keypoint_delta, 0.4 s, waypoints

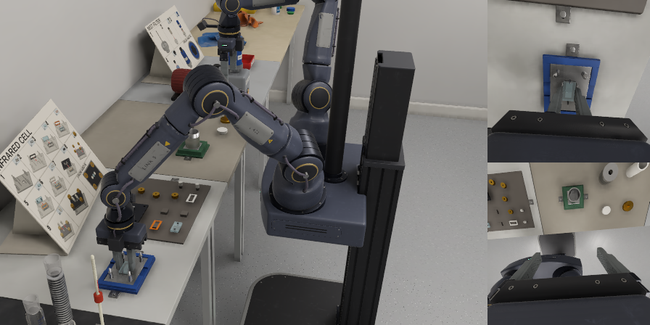R -39 587 1602, 0 100 0, 20 0 98, 110. L -284 877 1013, 0 100 0, 98 0 -20, 22. Base. Camera 900, 1 50 87, 100 -1 0

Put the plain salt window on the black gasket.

R500500500500500500500500500 L500496500515501498486501504 B500500500
